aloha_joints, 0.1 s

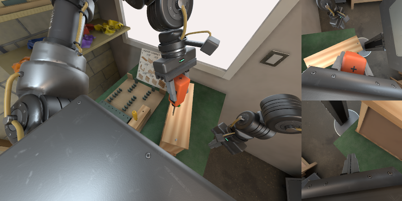R joints 93 28 -104 128 -70 6 37, 355 -149 243, -22 12 -97, 47 88 0, 0. L joints 120 33 -80 135 -60 33 101, 331 78 508, -11 -40 -91, -94 34 -4, 42. Torso joints 877. Base. Head 34 55. Camera 110 40 761, 47 32 -82, 56 -83 0
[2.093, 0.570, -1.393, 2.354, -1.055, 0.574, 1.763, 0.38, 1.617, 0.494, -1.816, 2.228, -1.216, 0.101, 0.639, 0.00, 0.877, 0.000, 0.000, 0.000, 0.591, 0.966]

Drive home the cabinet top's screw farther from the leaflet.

[2.100, 0.405, -1.360, 2.386, -1.012, 0.526, 1.895, 0.29, 1.617, 0.495, -1.816, 2.228, -1.216, 0.101, 0.638, 0.05, 0.877, 0.000, 0.000, 0.000, 0.590, 0.966]
